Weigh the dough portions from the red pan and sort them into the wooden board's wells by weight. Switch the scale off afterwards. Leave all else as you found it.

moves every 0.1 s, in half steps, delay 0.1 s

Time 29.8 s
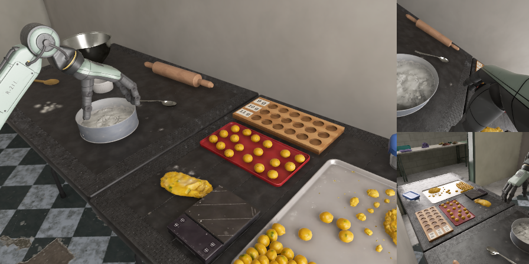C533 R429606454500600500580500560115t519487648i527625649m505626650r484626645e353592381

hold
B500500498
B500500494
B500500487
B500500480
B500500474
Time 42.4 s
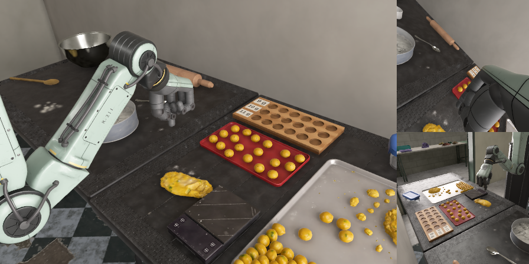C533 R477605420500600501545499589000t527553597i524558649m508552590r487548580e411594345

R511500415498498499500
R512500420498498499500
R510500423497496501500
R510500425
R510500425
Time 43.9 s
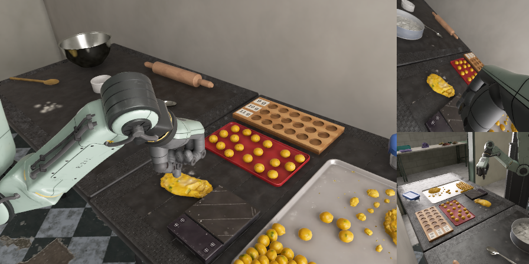C533 R482604375500600500542500591000t527553596i523558649m508552590r487548580e403593356

R502506501
R502518501e503518499
R500532500e503536499
R498544499e498542499
R500550500e494540500
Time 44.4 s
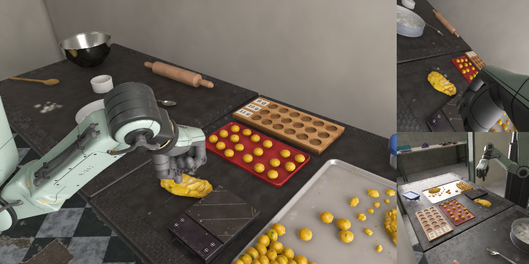C533 R483611375500600500542500591000t527553596i523558649m508552590r487548580e402599356

R500548500e496540501
R500540500e500540500
R500538500e500540500
R500538500e502540501
R500540500e500540500
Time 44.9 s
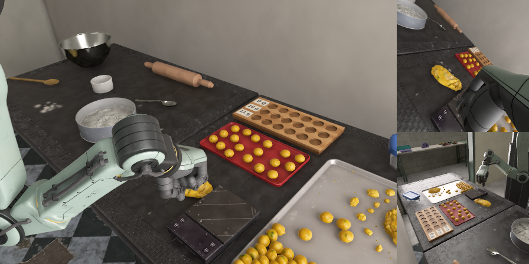C533 R483623375500600500542500591000t527553596i523558649m508552590r487548580e402610356

R500536500e503540499
R499528502e509542499
Re509526499
hold
R501500498
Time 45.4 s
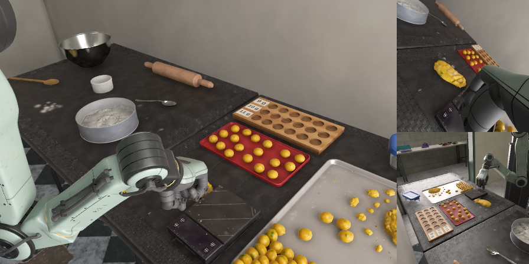C533 R483629375500600500542500591000t527553596i523558649m508552590r487548580e403618356

hold
hold
R500512500
R497522501
R496526501
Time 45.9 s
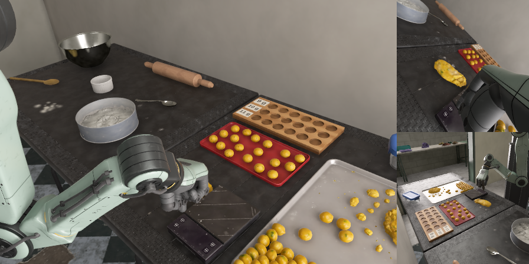C533 R482632375500600500542500591000t527553596i523558649m508552590r487548580e401617356

R496526501
R498524499
R500520500
R500516500
R500514500
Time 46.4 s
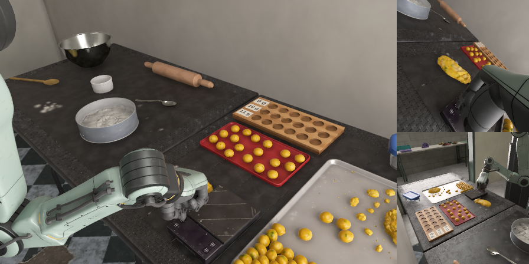C533 R482638375500600500542500591000t527553596i523558649m508552590r487548580e397616357

hold
Ri500501500
hold
hold
R500490500i500503501
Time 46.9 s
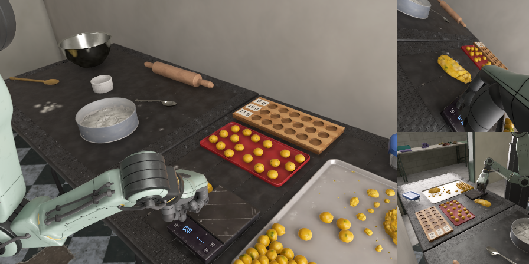C533 R482638375500600500542500591000t527552597i523556648m508552590r487548580e397616357

R500474500i499503501
R500462500
R500464500i500501500
R500478500
hold
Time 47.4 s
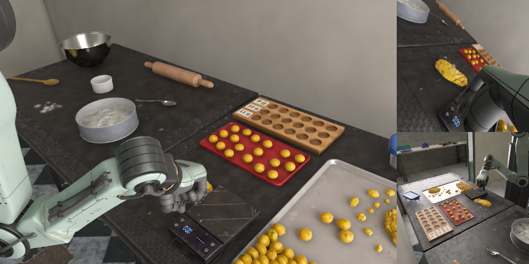C533 R482630375500600500542500591000t527553597i523557649m508552590r487548580e401617356

hold
hold
Rt500501502i499506502
Rt499499520i497522505
Rt496480544i496538505
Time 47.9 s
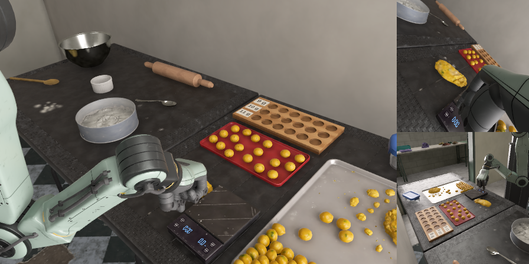C533 R482630375500600500542500591000t527553602i523564651m508552590r487548580e401617356

Rt493446548i497557499
Rt494441531i499545496
Rt497455508i500533494
Rt499479498
hold
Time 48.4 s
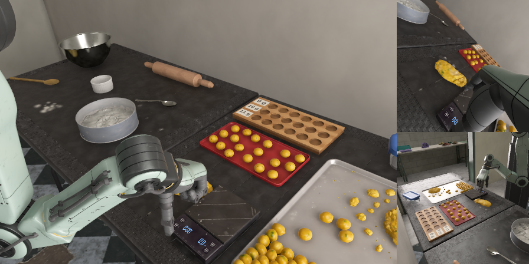C533 R482630375500600500542500591076t520491648i520620650m508552590r487548580e401617356

hold
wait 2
R503494511t500503501i499497501
R508486526500498500500t500506501i499493500
R514486549t500509501i500490500
R518492567500498500500t500511500i500491499
